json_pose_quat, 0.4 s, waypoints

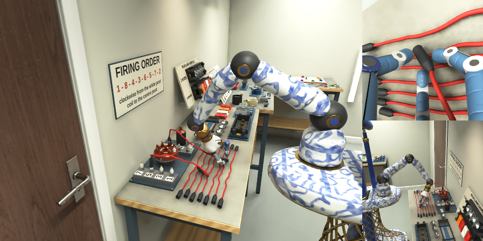R 433 -101 29, -43 -37 -82, 62 54 -57, 29, tips 0 -23 146, 20 11 146, -19 11 146. Base. Camera 271 894 623, 32 -87 -37, -94 -34 -3
{"arm": {"position": [0.433, -0.101, 0.029], "rotation": [0.122, -0.397, -0.868, 0.272], "gripper": 0.029, "thumb": [0.000, -0.023, 0.146], "index": [0.020, 0.011, 0.146], "middle": [-0.019, 0.011, 0.146]}, "base": [0.000, 0.000, 0.000]}

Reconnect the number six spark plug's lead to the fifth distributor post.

{"arm": {"position": [0.432, -0.101, 0.026], "gripper": 0.027, "thumb": [0.000, -0.020, 0.146], "index": [0.019, 0.010, 0.146], "middle": [-0.017, 0.010, 0.146]}}
